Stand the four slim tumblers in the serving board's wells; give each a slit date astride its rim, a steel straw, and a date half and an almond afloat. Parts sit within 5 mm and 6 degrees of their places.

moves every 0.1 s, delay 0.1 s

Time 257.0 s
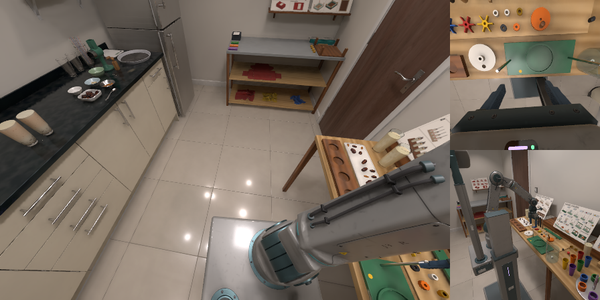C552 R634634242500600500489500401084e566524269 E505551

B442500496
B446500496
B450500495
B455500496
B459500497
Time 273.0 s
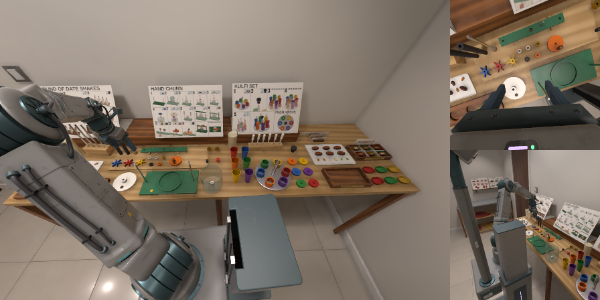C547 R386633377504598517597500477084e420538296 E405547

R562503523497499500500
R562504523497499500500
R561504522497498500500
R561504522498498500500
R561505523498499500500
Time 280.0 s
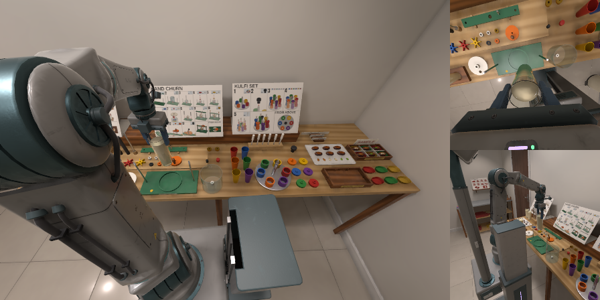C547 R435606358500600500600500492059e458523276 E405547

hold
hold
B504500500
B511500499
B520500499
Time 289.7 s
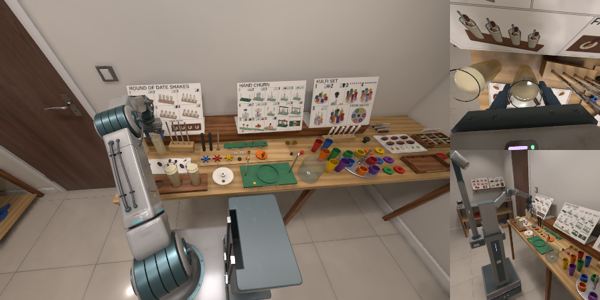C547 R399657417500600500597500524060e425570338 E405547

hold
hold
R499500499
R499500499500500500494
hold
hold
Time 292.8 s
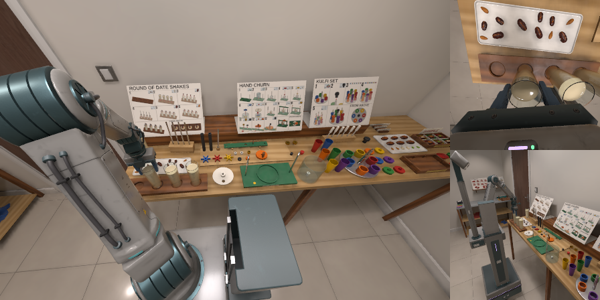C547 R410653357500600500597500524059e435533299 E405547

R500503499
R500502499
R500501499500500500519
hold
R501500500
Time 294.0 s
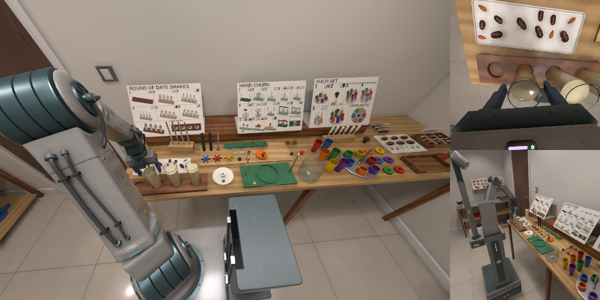C547 R410655357500600500597500524078e435534300 E405547

R489466517502500501500
R479469535503499501506
R471479549503498500500
R466490556504498501500
R464499558505498501500
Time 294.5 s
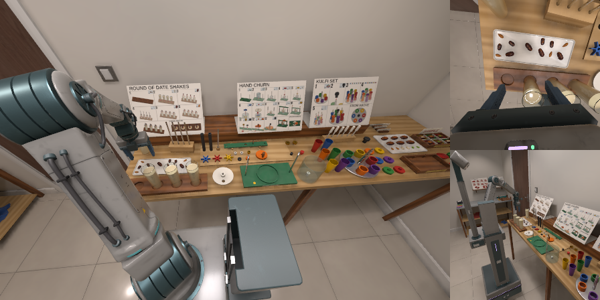C547 R400640373499600504597500526084e434534301 E405547

R464503559505498501500e478532537
R463504559505498502500
R464505559505499502500
R465505556505499502500
R467505552505498502500
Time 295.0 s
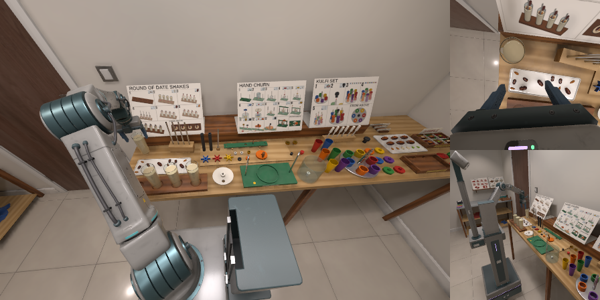C547 R383641401497599511596500528084e421552320 E405547

R475504540
R483503527503499501500
R492501513
R498500504
hold
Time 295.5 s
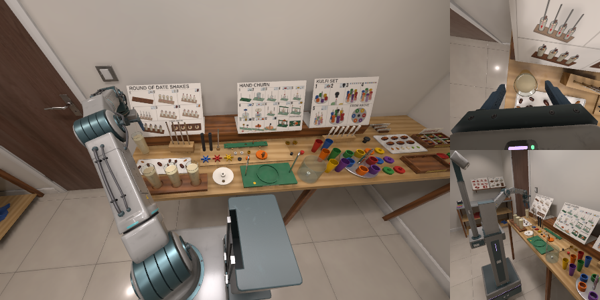C547 R372642419495599516595500530084e416571333 E405547

hold
R500509500
R500519500
R500525500
R500524500
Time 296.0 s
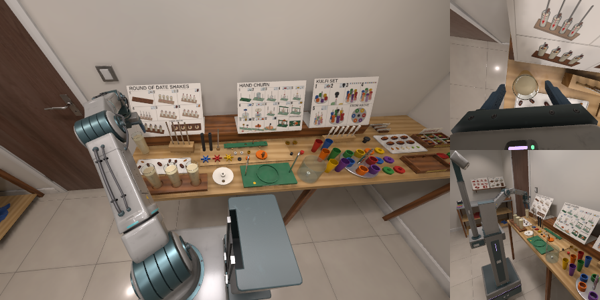C547 R372648419495599516595500530084e415572333 E405547

R501522499
R500518499
R500510500
R500504500500500500494
hold
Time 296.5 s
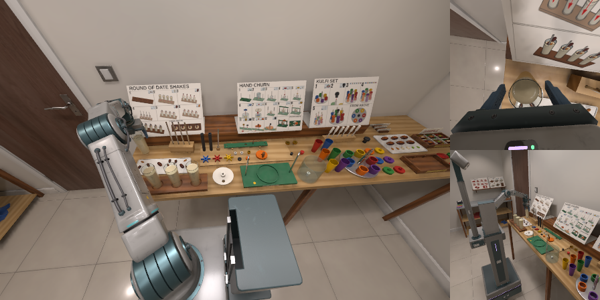C547 R372657419495599516595500530084e414575334 E405547

R500500500500500500494
hold
R500499500500500500494
hold
R500500500500500500494
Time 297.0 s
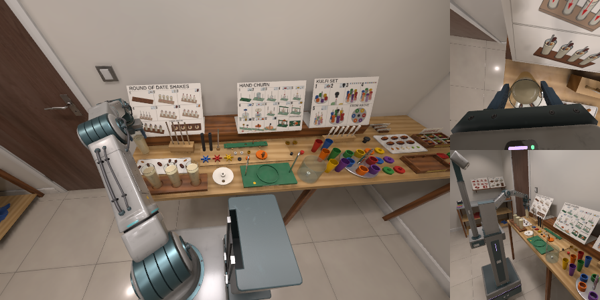C547 R372657419495598516595500530066e414575334 E405547

hold
R500500499500500500494
hold
hold
hold
R500489499
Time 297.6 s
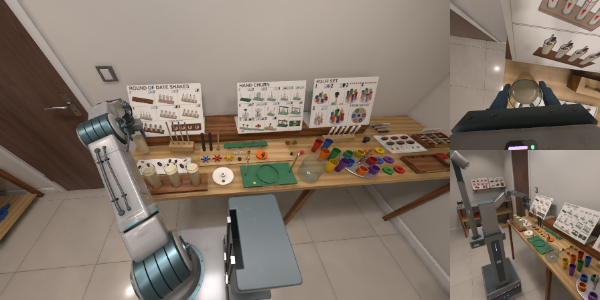C547 R372657419495598517595500530060e414575334 E405547

R500478496
R504472481
R508475463
R510483449
R511491442
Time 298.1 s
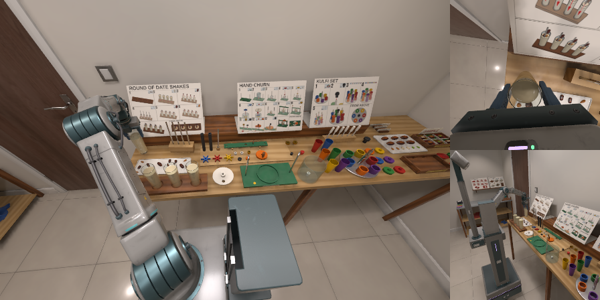C547 R373648411495598517595500530060e416563327 E405547

R512497440
R513498440
R514498440
R513498441
R511498443
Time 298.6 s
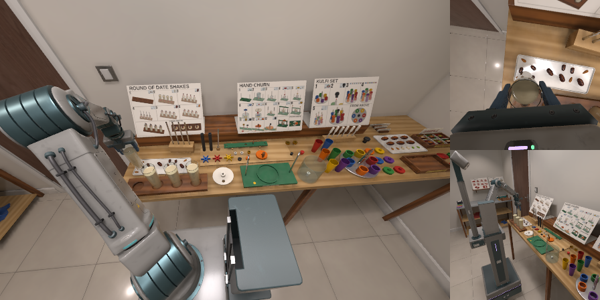C547 R380646380495598517595500530060e422542306 E405547

R510498449
R508499462
R505499476
R502499489
hold
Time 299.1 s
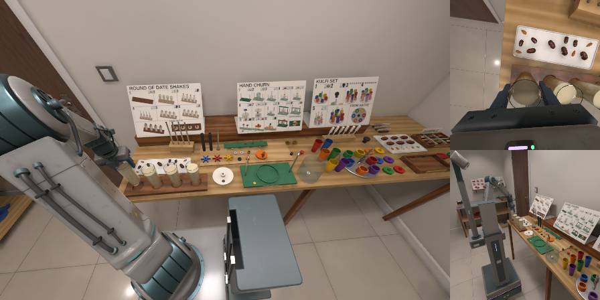C547 R385646357495598517595500530060e428533292 E405547

R500498499
hold
R500500500
R500505501
R499511501
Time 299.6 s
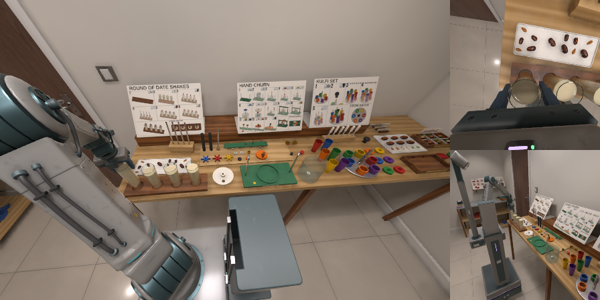C547 R385646356495599517595500530060e428533291 E405547

R499514500
R499512499
R500509499
R501506499
R501505500
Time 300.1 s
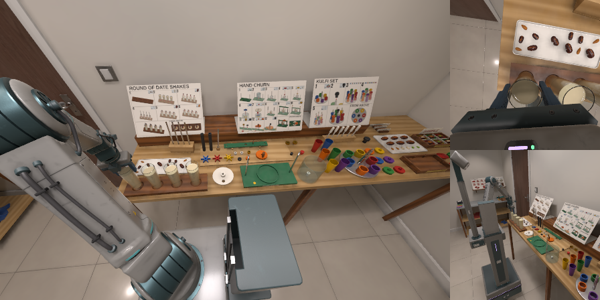C547 R384653356495598517595500530060e425535294 E405547

R500503500
R500502500
R500502500500500500519
hold
hold
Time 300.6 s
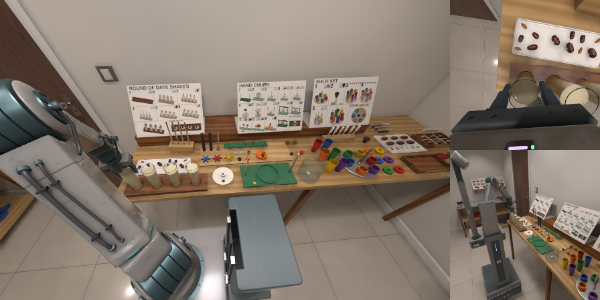C547 R384655356495598517595500530062e424536295 E405547

hold
hold
hold
R501488500
R501475502
R500467514
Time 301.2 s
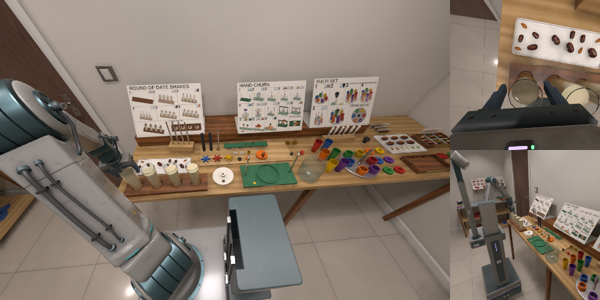C547 R385654356495599516595500530079e425535294 E405547

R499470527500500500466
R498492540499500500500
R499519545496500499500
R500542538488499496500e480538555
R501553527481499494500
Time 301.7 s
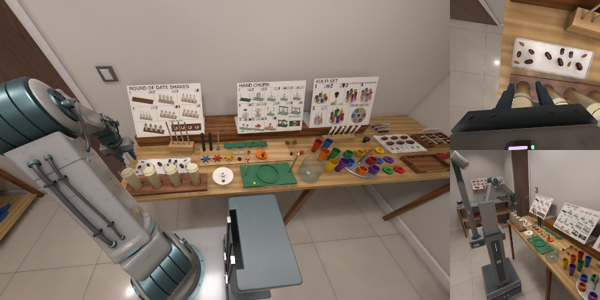C547 R384646372496599514595500530045e424538302 E405547

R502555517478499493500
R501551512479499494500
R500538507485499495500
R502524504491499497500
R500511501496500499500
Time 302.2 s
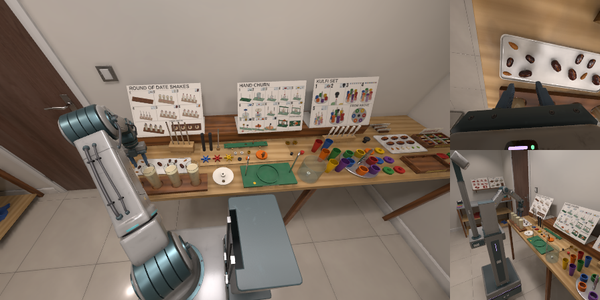C547 R385673381507598479595500532045e415566328 E405547

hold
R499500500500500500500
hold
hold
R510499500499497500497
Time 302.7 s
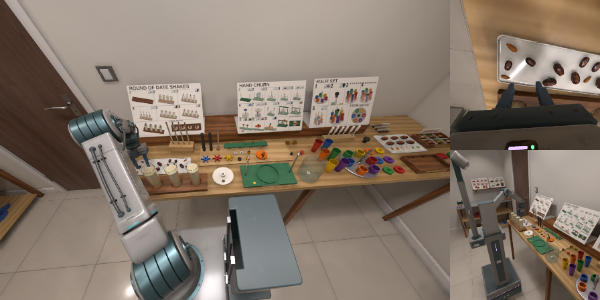C547 R385675381508597476595500533045e414570331 E405547

R520499499497495499500
R531499499496493498500
R535499499495491498500
R530499499495492498500
R520499499497495498500
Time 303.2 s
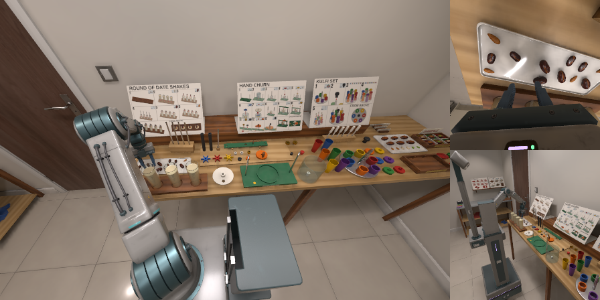C547 R396675381513595472591500542042e419568333 E405547

R509500499499497499500
hold
hold
hold
R504500500500501500503
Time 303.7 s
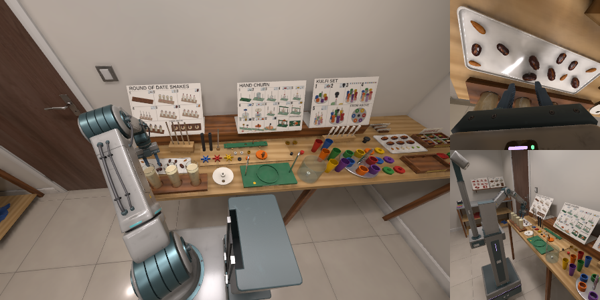C547 R402675381516594470588500547042e420567333 E405547

R509500501
R511500502500501500500
R508500501
hold
hold
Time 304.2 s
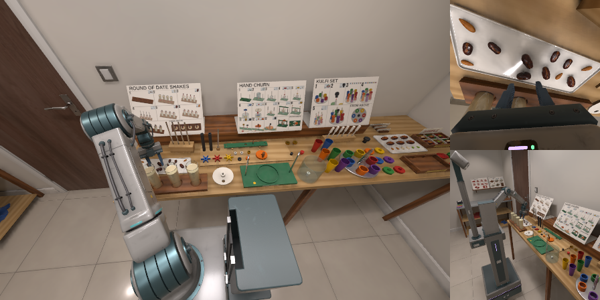C547 R405675381515594470589500546045e422567334 E405547

hold
R499507499500501500497
R498513499500501500496
R498515499
R499514499
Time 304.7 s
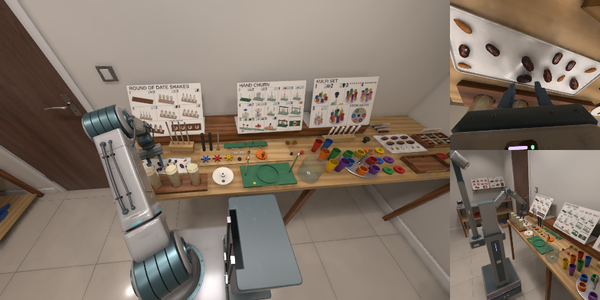C547 R405679381515594469589500545041e421568335 E405547

R500510500
R500507500
hold
R500501499500500500497
R500500500500500500496
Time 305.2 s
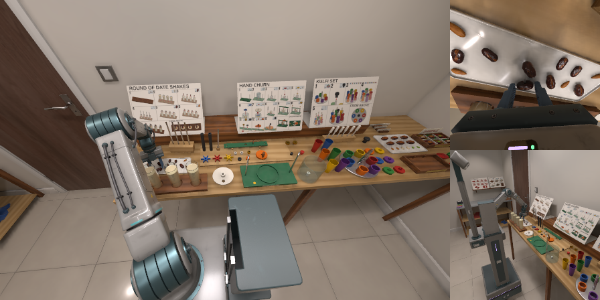C547 R405683381515594469589500545041e421571336 E405547

hold
R500500500500500500497
hold
hold
R500500500500500500497
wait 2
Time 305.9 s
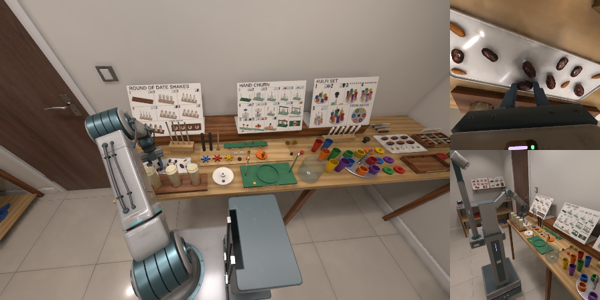C547 R405683381515594469589500545033e421571336 E405547

R500488500
R499474499500497500500
R493460497500485500500
R487451494500472500500
R482445492500464500500
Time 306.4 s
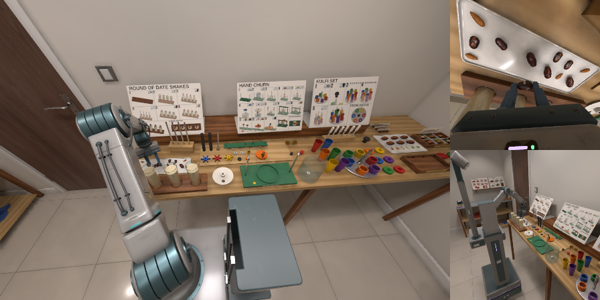C547 R403670380519594472582500558033e421566332 E405547

R481444491500462499500
R480445489500461499500
R478450485499462500500
R478467474499464500500
R479486466500467499500
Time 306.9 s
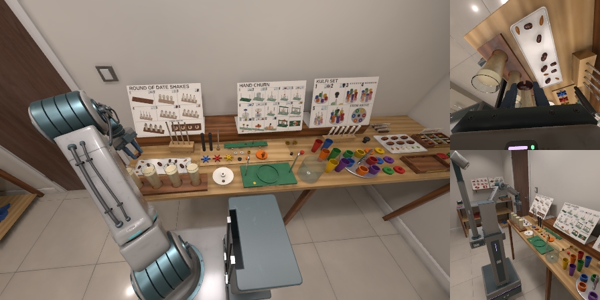C547 R392642374533594491525500597033e421550317 E405547

R483499469500475499500
R489503479500484500500
R496503491499492500500
hold
hold
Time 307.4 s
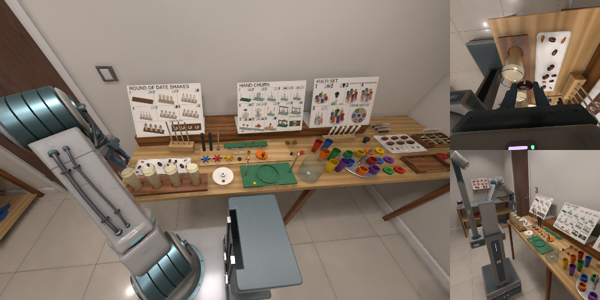C547 R386642362534594503491500600033e420543307 E405547

hold
R500505500
R500509499
R500510499
R500508500
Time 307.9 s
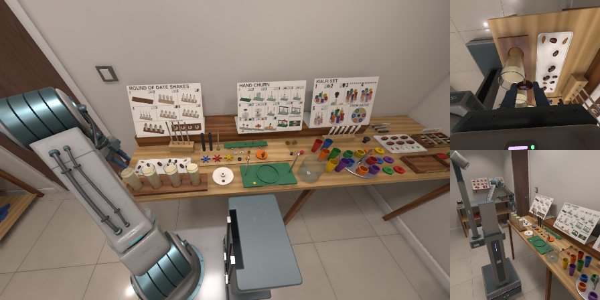C547 R386644362534594502492501600033e420544307 E405547

R499507500
R499506500
R500504500
R501502500501500500508
hold
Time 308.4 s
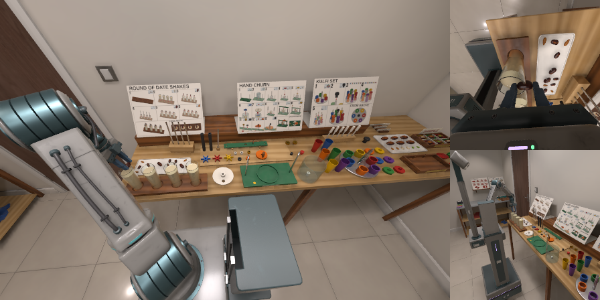C547 R386647362534594503492500600033e419545308 E405547

hold
hold
hold
hold
R500492500
R501484502499499501500
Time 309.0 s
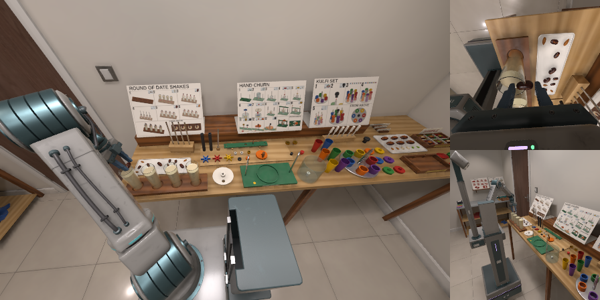C547 R386647362534594503492500600041e419545308 E405547

R508479514499493503500
R516483528499486506503e524491506
R521505537498479509500
R523530540496475511500
R520549537495473511500
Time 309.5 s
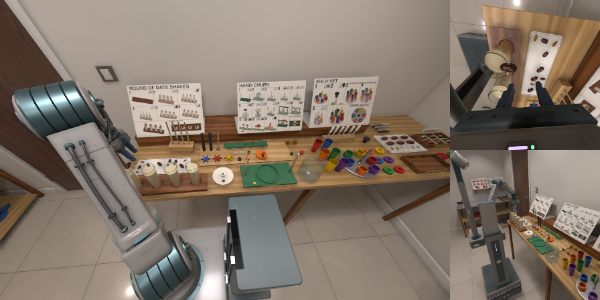C547 R392643374523597507468500595044e427542311 E405547

R518556532494472511500
R516557528494473511500
R514553524493475510500
R510541518495481507500
R506527511497488504500
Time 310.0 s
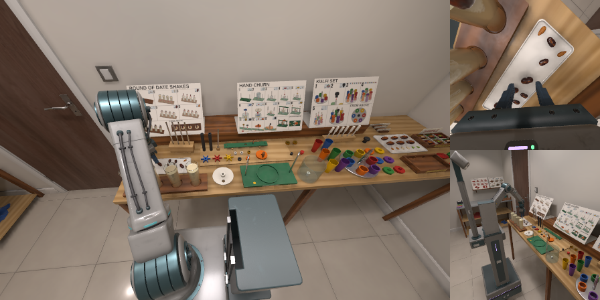C547 R401671390503600502428501570044e438555331 E405547

R503512504498494502500
R501504501
hold
hold
R500506500
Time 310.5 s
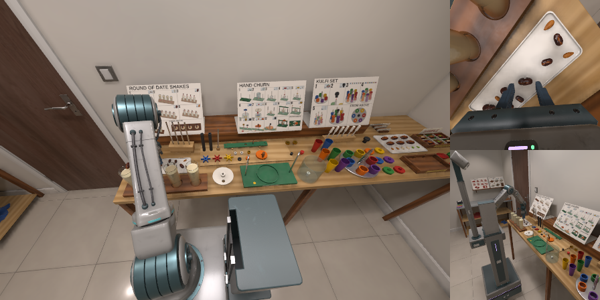C547 R403676392500600500423500564044e442560338 E405547

R500512501
R500515501500501500500
R500513500
R500510499
R500506500
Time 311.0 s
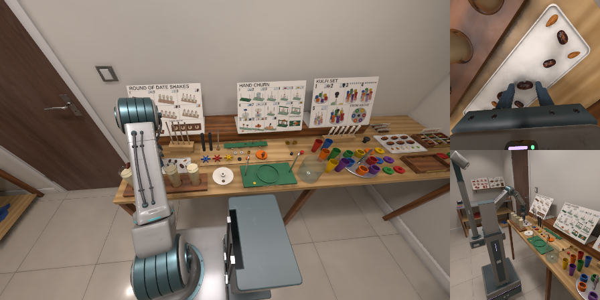C547 R403682392500600500423500564044e441563340 E405547

R500503500
R500501500501500500497
R500500500500500500496
hold
R500500500500500500497
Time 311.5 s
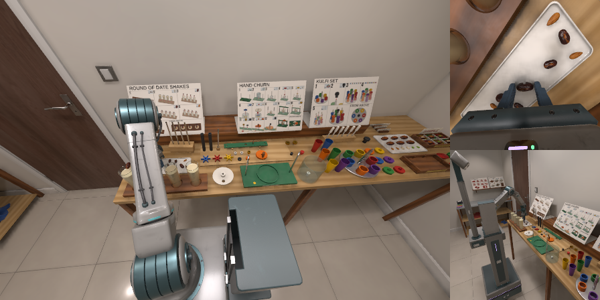C547 R403683392500600500423500564040e440564340 E405547

hold
R500500499500500500497
hold
hold
R500500500500500500497
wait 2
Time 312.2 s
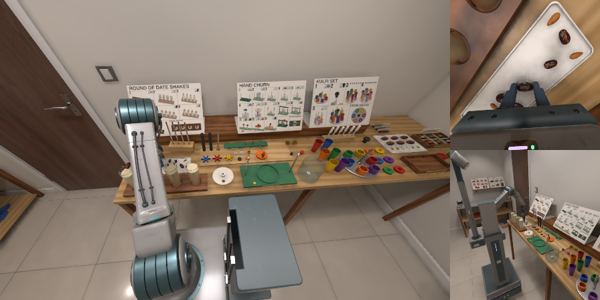C547 R403683392500600500423500564034e440564340 E405547

hold
R500489500
R500476499500501500500
R502460495501509500500
R504451490500519500500
R505445485500524500500
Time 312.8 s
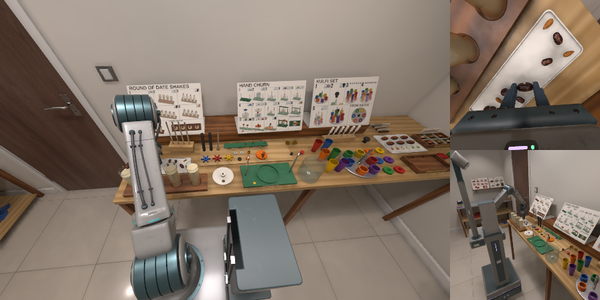C547 R403674391500600500427500568034e442558336 E405547

R506445480500526500500
R507448473500526500500
R508454467499526500500
R510468461499525500500
R510482458499522500500
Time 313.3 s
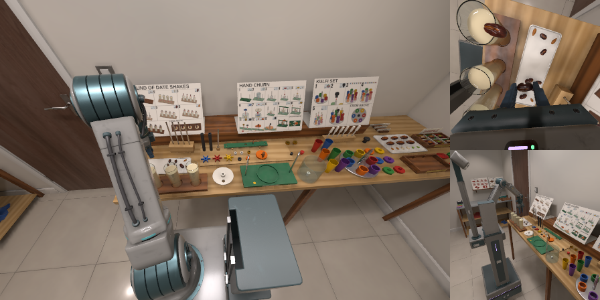C547 R406646379500600501466499594034e445539316 E405547

R508494465500517499500
R505501477500511499500
R502503490
R501501497499501500500
hold
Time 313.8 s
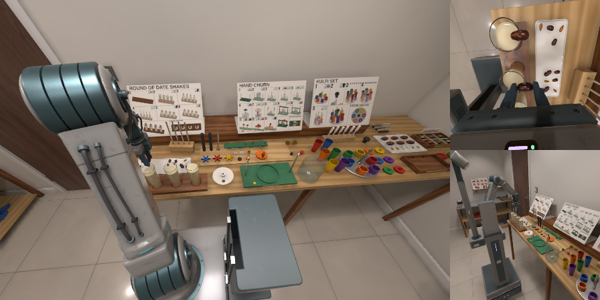C547 R410642364500600501492499600034e447532303 E405547

hold
R499505500
R499509499
R499510499
R500508500
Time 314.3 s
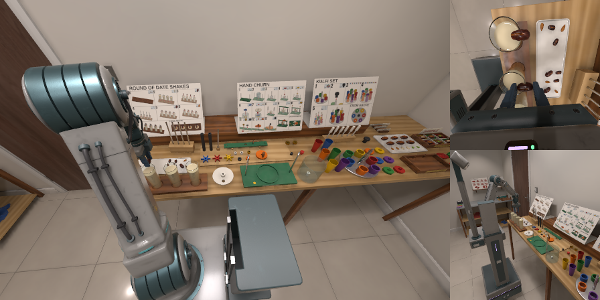C547 R410644364500600500492500600034e446532304 E405547

R500507500
R500507500
hold
R500502500500500500508
R500500500
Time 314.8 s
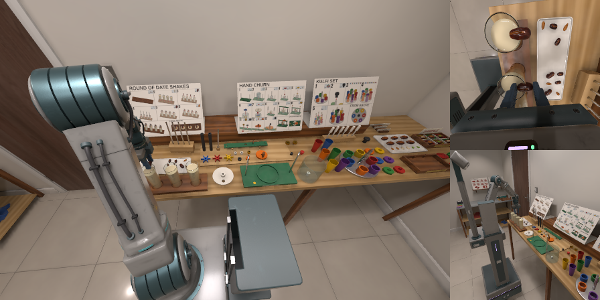C547 R410648364500600500492500600034e445533306 E405547

hold
hold
hold
hold
R500492500
R501484502500499500500
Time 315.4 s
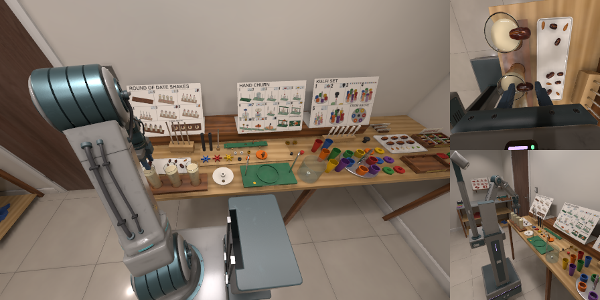C547 R410648364500600500492500600042e445533306 E405547

R503479513500491500500
R506482527500482500503
R510499542500473500500e509514528
R512520548500467500500
R510542540500470500500
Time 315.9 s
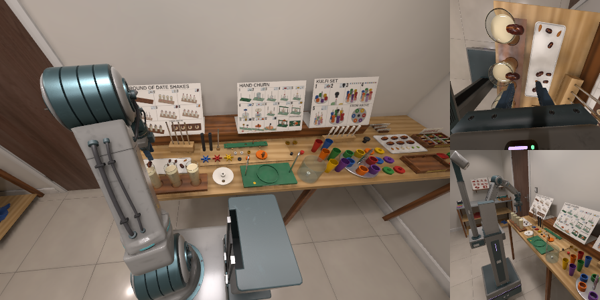C547 R412641375500600500468500595045e448535310 E405547

R506555526500478500500
R503560515500488500500
R503558510
R501545505
R500529502
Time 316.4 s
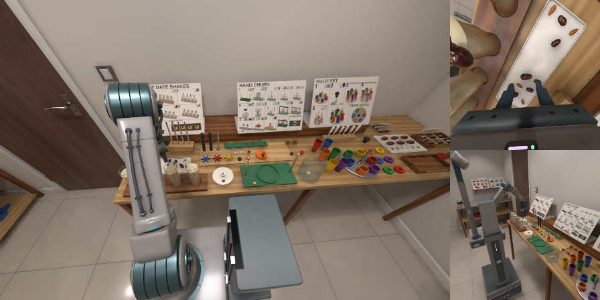C547 R416668388501600499438501579045e448551331 E405547

R500514501
hold
hold
hold
hold
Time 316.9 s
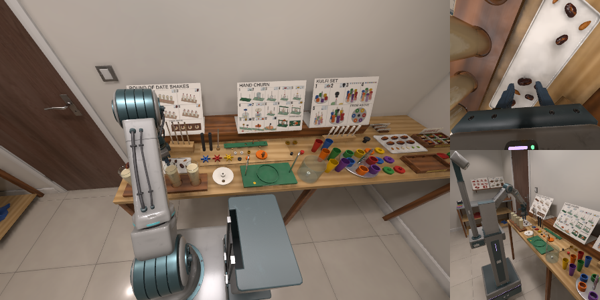C547 R416676389500600500439500579045e446555335 E405547

R501506500500501500500
R501513500500502500500
R501516500
R500513500
R500509499
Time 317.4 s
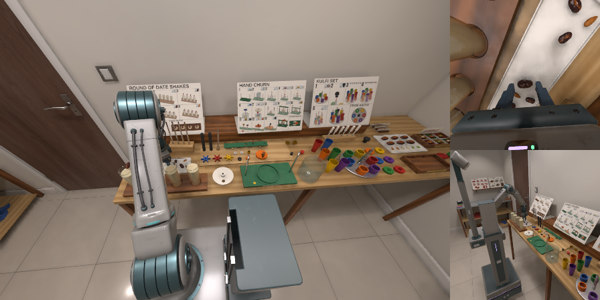C547 R416680389500600500440500580045e445558336 E405547

R500507499
hold
R500501501500500500497
hold
R500500500500500500497
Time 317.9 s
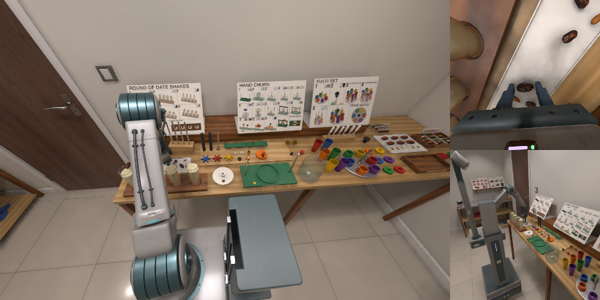C547 R416683389500600500440500580042e445559338 E405547

hold
R500500500500500500497
hold
R500500500500500501497
hold
